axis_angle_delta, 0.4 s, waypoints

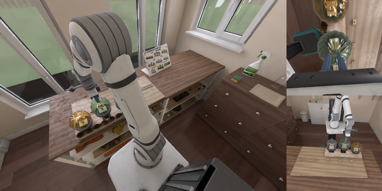R 504 76 269, 0 0 -100, 99 -14 0, 17. Base. Head -40 49. Camera -16 100 791, 50 -42 -76, -64 -77 0

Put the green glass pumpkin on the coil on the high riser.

position: 0.0 0.0 0.0; rotation: 0.16 -0.99 0.01 0.2; gripper: 3.3
base: 0.0 0.0 0.0
